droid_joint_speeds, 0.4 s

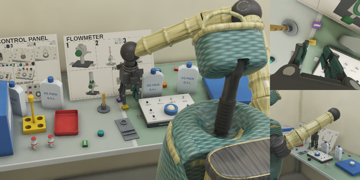R joints 121 15 54 100 119 62 64, 708 60 70, -1 -1 -100, 8 -100 1, 47. Torso joints 506. Camera -678 508 1109, 78 -27 -57, -30 -95 4

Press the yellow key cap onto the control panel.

[-0.08, -0.05, 0.03, -0.08, -0.03, 0.01, -0.20, 0.58, 0.000]
